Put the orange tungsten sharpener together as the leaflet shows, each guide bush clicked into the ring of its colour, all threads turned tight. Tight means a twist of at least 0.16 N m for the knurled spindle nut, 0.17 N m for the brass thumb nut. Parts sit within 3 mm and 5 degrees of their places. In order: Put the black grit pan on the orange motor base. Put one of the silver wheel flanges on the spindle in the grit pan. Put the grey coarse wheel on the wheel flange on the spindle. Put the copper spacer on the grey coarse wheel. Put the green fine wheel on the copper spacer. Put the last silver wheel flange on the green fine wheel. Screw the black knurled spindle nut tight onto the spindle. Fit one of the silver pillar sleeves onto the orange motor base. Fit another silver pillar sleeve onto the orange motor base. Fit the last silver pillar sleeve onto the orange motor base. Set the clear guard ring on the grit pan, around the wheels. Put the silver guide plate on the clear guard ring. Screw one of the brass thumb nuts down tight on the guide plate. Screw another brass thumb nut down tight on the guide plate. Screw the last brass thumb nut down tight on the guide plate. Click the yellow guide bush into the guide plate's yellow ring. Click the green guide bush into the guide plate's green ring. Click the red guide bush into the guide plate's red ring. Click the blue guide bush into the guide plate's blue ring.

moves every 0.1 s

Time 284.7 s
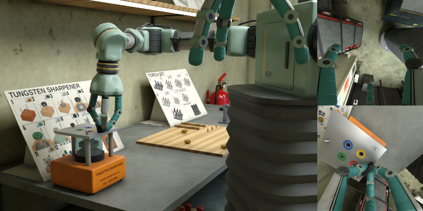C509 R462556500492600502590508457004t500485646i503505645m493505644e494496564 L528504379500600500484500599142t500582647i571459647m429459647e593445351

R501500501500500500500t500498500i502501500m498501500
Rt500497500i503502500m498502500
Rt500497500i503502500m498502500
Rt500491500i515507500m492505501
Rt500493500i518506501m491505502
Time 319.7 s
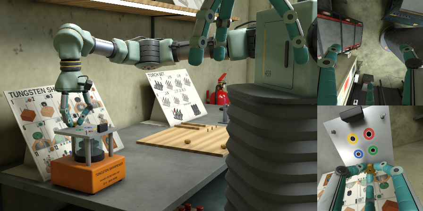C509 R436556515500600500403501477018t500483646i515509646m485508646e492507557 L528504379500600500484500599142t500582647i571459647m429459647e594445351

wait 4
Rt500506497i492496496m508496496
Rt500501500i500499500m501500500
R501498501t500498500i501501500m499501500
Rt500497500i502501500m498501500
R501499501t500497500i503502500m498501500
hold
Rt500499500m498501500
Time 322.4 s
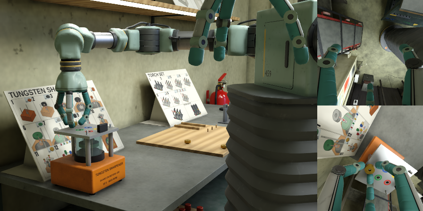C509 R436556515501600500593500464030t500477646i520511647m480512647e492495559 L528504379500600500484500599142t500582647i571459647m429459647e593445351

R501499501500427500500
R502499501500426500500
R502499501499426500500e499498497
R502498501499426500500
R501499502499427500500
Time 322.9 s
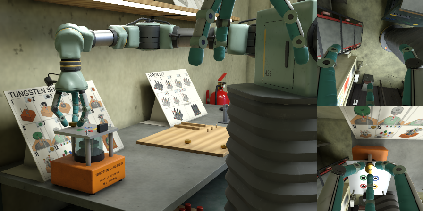C509 R436556515501600500579499562030t500477646i520511647m480512647e492492559 L528504379500600500483500599142t500582647i571459647m429459647e593445351

R501499502500427500500
R501499501500427500500
R501498500500426500500
R501498500499426500500
R502499501499426500500
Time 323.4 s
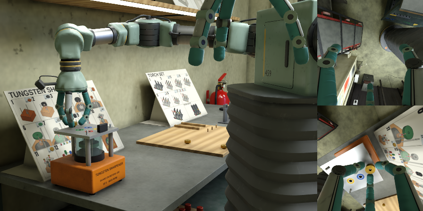C509 R436556515501600500488500599030t500477646i520511647m480512647e492489558 L528504379500600500484500599142t500582647i571459647m429459647e593445351

R502499501499427500500
R502499501500427500500
R501499501500427500500
R501498501500439500500
R501498501500460500500
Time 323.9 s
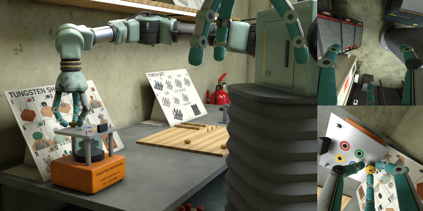C509 R436556515500600500409500543030t500477646i520511647m480512647e492487557 L528504379500600500484500599142t500582647i571459647m429459647e593445351

hold
hold
Rt500504501i496498500m505497500
hold
Rt500504500i496498500m505497500
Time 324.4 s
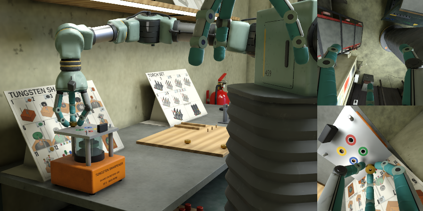C509 R436556515500600500404500527024t500480647i518510647m483510647e492486557 L528504379500600500484500599142t500582647i571459647m429459647e593445351

Rt500506500i496497500m502499500
Rt500502499i498499499m503498498
Rt500505498i493496497m508495496
Rt500508496i489494494m513493494
Rt500509496i488493494m513493494
R502499501499512500500
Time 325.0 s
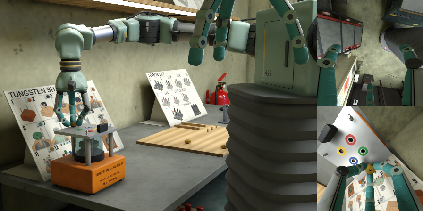C509 R436556515500600501404500528019t500483646i516509646m485509647e492486557 L528504379500600500484500599142t500582647i571459647m429459647e593445351

R502499501499534500500m512493494
R502499501500556500500
R501499501500568500500i488494494
R501499500500572500500
R501499501500573501500t500509496i486494493m512492493
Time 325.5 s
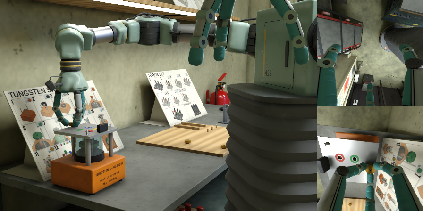C509 R436556515501600500443500582019t500483646i516508646m485509647e492488558 L528504379500600500484500599142t500582647i571459647m429459647e593445351

R501499501500574500500t500510495i485493492m514491492e499511499
R501499501500574500500t500512494i483492491m516491491
R501499501500574500500
R501498501501574500500m515491491
R501499501501574500500
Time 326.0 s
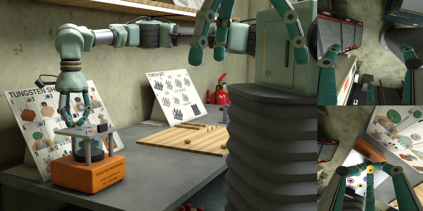C509 R436556515500600500550500587018t500483646i516508646m485508646e492491558 L528504379500600500483500599142t500582647i571459647m429459647e593445351

R501498502500574500500
R501499502500573501500
R502498502500573501500
R502499502500574500500
R502498502500574500500
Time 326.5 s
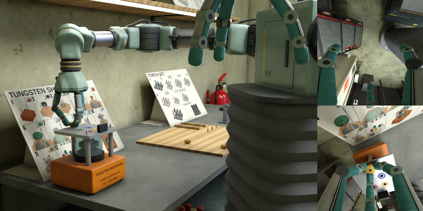C509 R436556515500600500600500502018t500483646i516508646m485508646e492494559 L528504379500600500483500599142t500582647i571459647m429459647e593445351

R502499502500574500500
R502499502500574500500
R502499502500574500500e499513496 Le496499502
R502498501500574500500
R503499501500573500500
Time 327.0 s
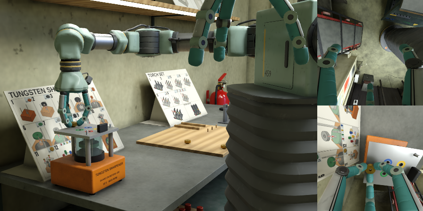C509 R436556515500600500553500415018t500483646i515509646m485508646e492498559 L528504379500600500484500599142t500582647i571459647m429459647e594445351

R503498501500573500500
R503499501500573500500
R503499501500574500500
R503499501500574500500
R502499500499574500500i484492491m516492492
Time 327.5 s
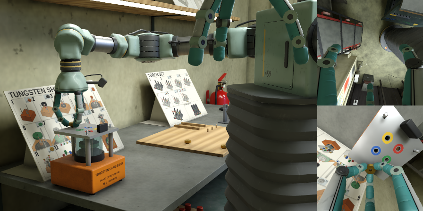C509 R436556515500600501455500411018t500484646i515509646m485508646e492502559 L528504379500600500484500599142t500582647i571459647m429459647e594445351

R502498500499574500500
R502498500500574500500
R502498500500561500500
R502499500500539500500
hold
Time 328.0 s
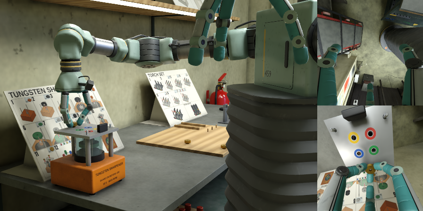C509 R436556515500600500403500475018t500484646i515509646m485509646e492506558 L528504379500600500484500599142t500582647i571459647m429459647e594445351

Rt500507497i488495494m511495495
Rt500508496i486494493m513494493
Rt500509496m514493493
Rt500507497i489495495m511495495
Rt500502499i496498498m504498498
Rt500499500i501500500m499500500
Rt500498500i502501500m498501500
Rt500497500i503502500m497501500
Rt500496500i503502500m497502500
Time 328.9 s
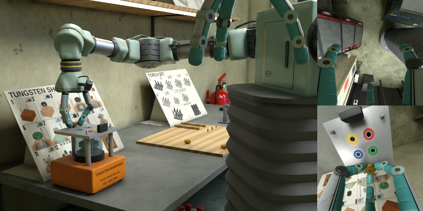C509 R436556515500600500403500476025t500481646i518511646m482511647e492506558 L528504379500600500483500599142t500582647i571459647m429459647e594445351

Rt500497500
hold
R501498502500497500500t500499500
R501498502500477500500t500499500
R501498501500455500500t500499500e499496497
R501499501500436500500
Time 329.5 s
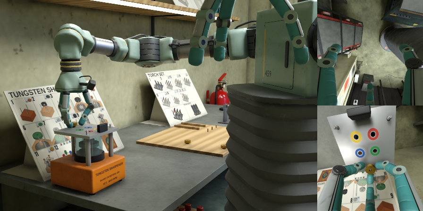C509 R436556515500600500409500458030t500478646i520512647m480512647e492505558 L528504379500600500483500599142t500582647i571459647m429459647e594445351

R501499501500429500500
R501499501500427500500
R501498501500426500500t500499500
R501498501500426500500
R502499501500426500500
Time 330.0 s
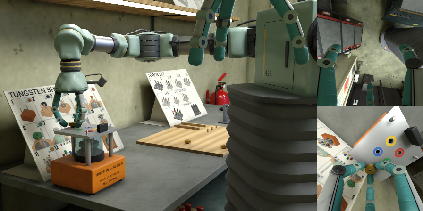C509 R436556515500600500487500401030t500477646i520512647m480512647e492501558 L528504379500600500484500599142t500582647i571459647m429459647e593445351

R502499501499426500500
R502499501500426500500
R501498501500426500500
R501498501500426500500
R501498501500426500500
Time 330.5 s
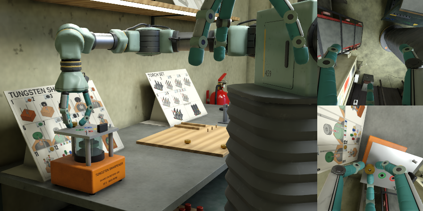C509 R436556515500600500579500439031t500476646i520512647m480512647e492496559 L528504379500600500484500599142t500582647i571459647m429459647e593445351

R501499501500427500500
R501499501500426500500
R502499501500426500500
R502499501500426500500
R502498501500426500500
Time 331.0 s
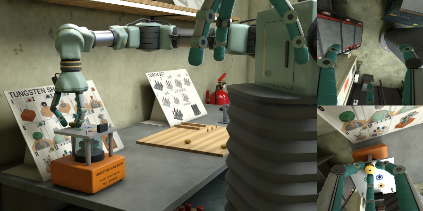C509 R436556515500600500593500537031t500476646i520512647m480512647e492492559 L528504379500600500484500599142t500582647i571459647m429459647e593445351

R501499501500426500500
R501498501499426500500e498496495
R501499501499427500500
R501499501500427500500
R501499501500426500500
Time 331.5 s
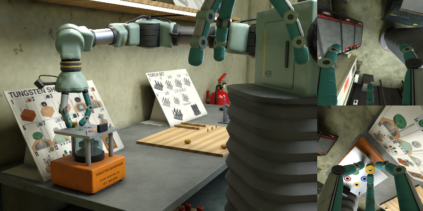C509 R436556515500600500517500599031t500476646i520512647m480512647e492490559 L528504379500600500484500599142t500582647i571459647m429459647e593445351

R502498501500426500500
R502498501500426500500
R502499501500426500500
R501499501500426500500
R501499501500430500500
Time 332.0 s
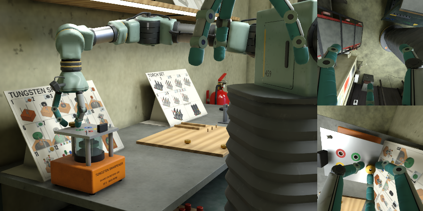C509 R436556515500600500423500564031t500476646i520512647m480512647e492487558 L528504379500600500484500599142t500582647i571459647m429459647e593445351

R501498501500449500500
hold
hold
Rt500503500i497498500m504497499
R501499501500499500500t500509500i496497500m505497499
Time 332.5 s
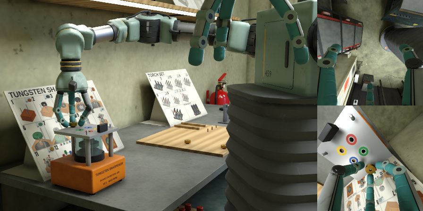C509 R436556515500600500403500525031t500476646i520512647m480512647e492486557 L528504379500600500484500599142t500582647i571459647m429459647e593445351

Rt500504501i496497500m505497500
Rt500504500i496497500m504497500
Rt500501499i498499499m501499499
Rt500508496i491495495m508495495
Rt500514493i483490490m516491490
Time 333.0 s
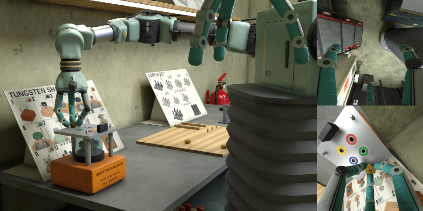C509 R436556515500600500403500524020t500483646i516509646m485509646e492486557 L528504379500600500484500599142t500582647i571459647m429459647e593445351

Rt500517491i479488487m521488487
R502498501500504500500m520488488
R502498501500522500500t500516492
R502498501500543500500
R502498501500559500500
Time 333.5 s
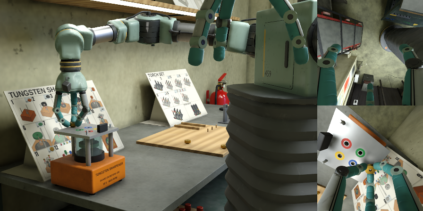C509 R436556515500600500413500549018t500484646i516508646m486509646e492486557 L528504379500600500483500599142t500582647i571459647m429459647e594445351

R502498501500566500500e499510499
R502498501500568500500
R502498501500569501500
R502498501500569501500
R502498501500569501500
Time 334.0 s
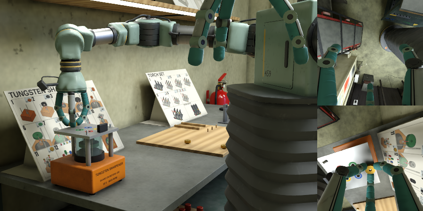C509 R436556515500600500480500598018t500484646i516508646m486509646e492489558 L528504379500600500484500599142t500582647i571459647m429459647e594445351

R502498501500569500500m518487488
R502498501500569500500
R502498501500569500500
R502498501500569500500
R502498501500569500500
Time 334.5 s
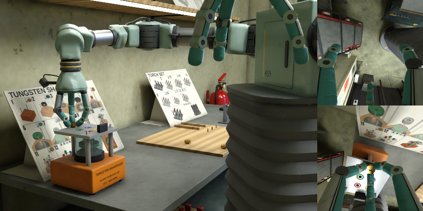C509 R436556515500600500576500565018t500483646i516508646m486509645e492492559 L528504379500600500484500599142t500582647i571459647m429459647e594445351

R502498501500569500500i479490488m517486489
R502498501500569500500
R502498501500569500500
R502498501500569500500
R502498501500569500500
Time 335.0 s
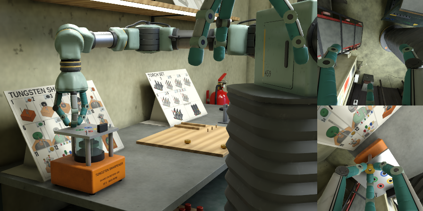C509 R436556515500600500597500475018t500483646i515508646m485508646e492494559 L528504379500600500484500599142t500582647i571459647m429459647e594445351

R502498501500569500500
R502498501500569500500e499513496 Le497499501
R502498501500569500500t500514493i483492490m515488490
R502498501500569500500t500515492i481490489m517487488
R502498501500569500500t500514493i483492490m514487490
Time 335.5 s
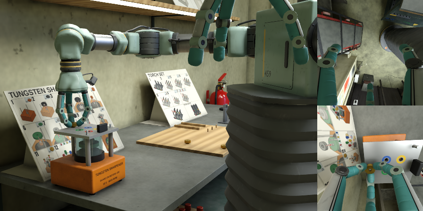C509 R436556515500600500535500406018t500483646i516507646m487511646e492499559 L528504379500600500484500599142t500582647i571459647m429459647e594445351

R502498501500568500500t500516492i481492489m515484488
R502498501500561500500i479493488m515482488
R502498501500553500500m514480488
R501498501500546500500i477495488m513479488
R501498501500543500500i476497488
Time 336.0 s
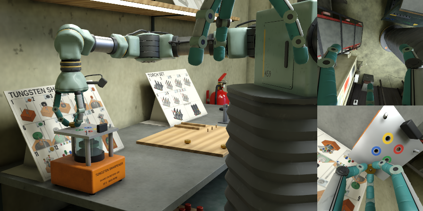C509 R436556515500600500458500409017t500484646i517503645m485509646e492502559 L528504379500600500484500599142t500582647i571459647m429459647e594445351

R500498502500542500500
R500498503500542500500i476501489
R500498503500543500500
R500498503500541500500i474505489m513478487
R500498503500530500500
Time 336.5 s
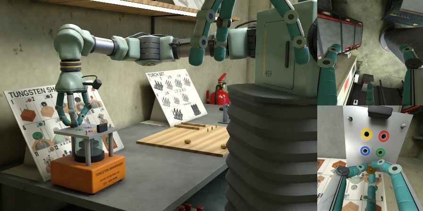C509 R436556515500600500418500442017t500485645i517500645m488513645e492505558 L528504379500600500484500599142t500582647i571459647m429459647e594445351

Ri474508489m512475487
hold
Rt501515492i473509489m511474486
hold
hold
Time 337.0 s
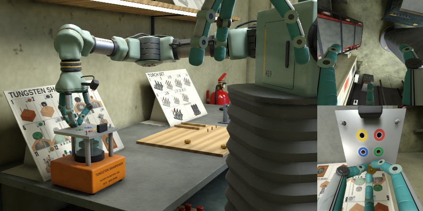C509 R437556516501600500411501454015t500487644i517502645m484498643e492505558 L528504379500600500484500599142t500582647i571459647m429459647e593445351

Rt500506497i487500495m509493495
Rt500497501i501497499m498516506
Rt500495502i503498500m494517508
R495500503500500501500t500494501i504500500m493517507
R498500501t500495501i502502500m494515505
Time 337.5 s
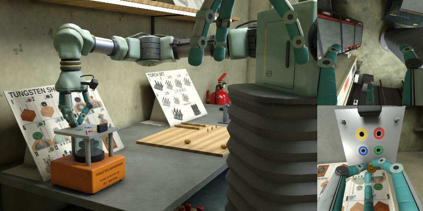C509 R436556516501600500411501455022t500482646i522500645m484506645e492505558 L528504379500600500484500599142t500582647i571459647m429459647e593445352

Rt500496500i501503500m496509502
Ri500503500m500507501
Ri499503499m501505500
hold
Ri499501499
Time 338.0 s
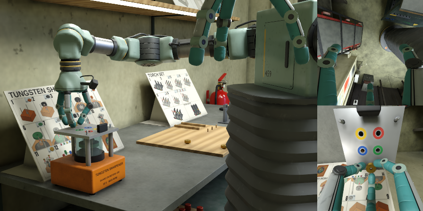C509 R436556516500600500411500455028t500479646i523505645m484515646e492505558 L528504379500600500483500599142t500582647i571459647m429459647e594445351

R502494502
R503483503i499500500
R509476508t500495501i501506501m495500501
R517476515i501507502m494500501
R528486524500499500500t500495501m494499501
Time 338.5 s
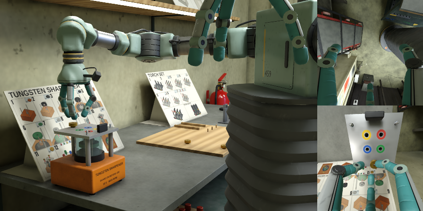C509 R439550518500600500411500455034t500475646i523510646m479515646e493502561 L528504379500600500484500599142t500582647i571459647m429459647e594445351

R538498534i501504501
R546508541500498500500
R550514546t500499500
R552516547500498499500i500501500
R552515547
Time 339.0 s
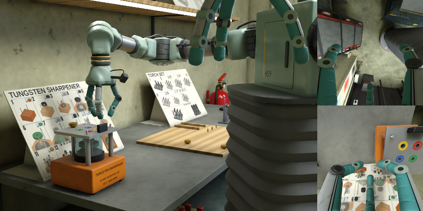C509 R457553535499600500412500453038t500473647i524513647m477514647e504506583 L528504379500600500483500599142t500582647i571459647m429459647e594445351

R553515546500498499500
R553515546
R552515546500498500500
R552515546500498499500
R552514545
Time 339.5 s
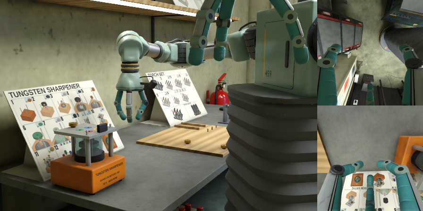C509 R478560554500600500413500451038t500473647i523513647m477514647e523509604 L528504379500600500484500599142t500582647i571459647m429459647e593445351

R552515545500498499500
R552515545
R552515546500498500500
R552514546500498500500
R553514546500498500500
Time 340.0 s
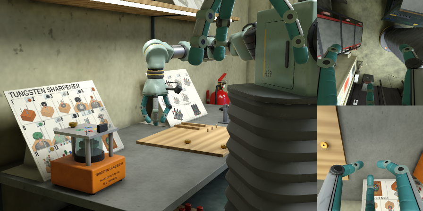C509 R499567572500600500414500448038t500473647i524513647m477514647e548504619 L528504379500600500484500599142t500582647i571459647m429459647e593445352

R552514545500498500500
R552515545
R552515545500498500500
R551514544
R546512540
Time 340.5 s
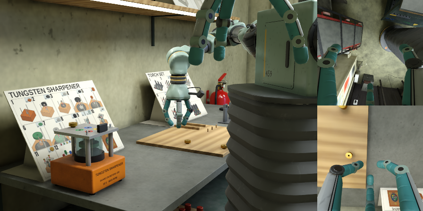C509 R519573590500600500416500446038t500473647i524513647m477514647e573488624 L528504379500600500484500599142t500582647i571459647m429459647e593445352

R538510532500499500500
R526506522
R515503512
hold
hold
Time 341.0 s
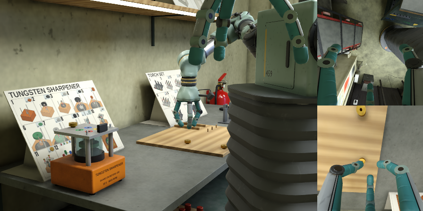C509 R528576598500600500416500446038t500473647i524513647m477514647e583481623 L528504379500600500483500599142t500582647i571459647m429459647e593445352

hold
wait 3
R500499499
R500499498
hold
hold
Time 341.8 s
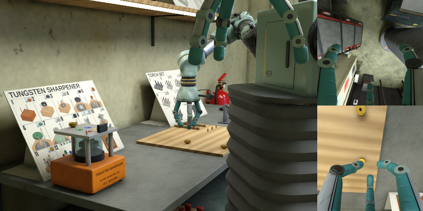C509 R527576597500600500416500446038t500473647i524513647m477514647e582481623 L528504379500600500484500599142t500582647i571459647m429459647e593445352

hold
hold
B499504495
B496516481
B492533463
B490545449
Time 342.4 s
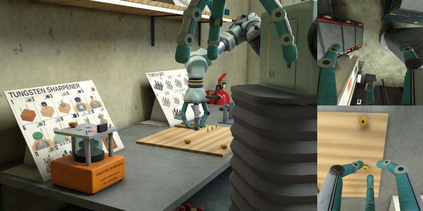C509 R538577596500600499413500451038t500473647i523513647m477514647e591481619 L524504379501600499490501599142t500582647i571459647m429459647e589445346

B489548445
B490541453
B493527470
hold
hold
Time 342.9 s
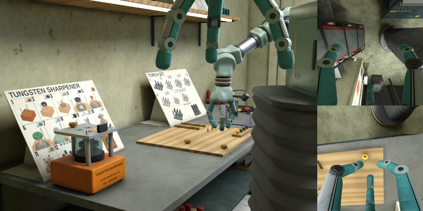C509 R557575585499600501408500461038t500473647i524513647m477514647e615481602 L520505369500600501501499600142t500582647i571459647m429459647e577444333

hold
hold
hold
hold
hold
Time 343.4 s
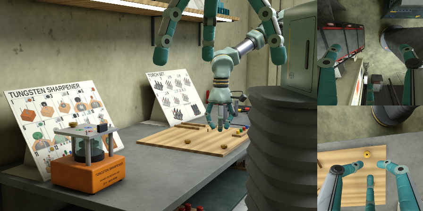C509 R557575587500600500408500461038t500473647i524513647m477514647e615481603 L519504372500600500501500600142t500582647i571459647m429459647e578445333

hold
hold
hold
hold
hold
